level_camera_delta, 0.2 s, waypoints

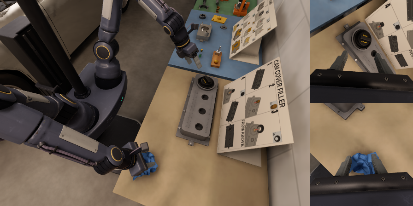R -27 673 185, 51 82 25, 44 0 -90, 50. L 194 548 610, 54 84 -12, 42 -39 -82, 68. Base. Camera 739, 0 83 56, 100 0 0

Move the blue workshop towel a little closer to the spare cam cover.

R503515502500500500500 L500500500 B500500500
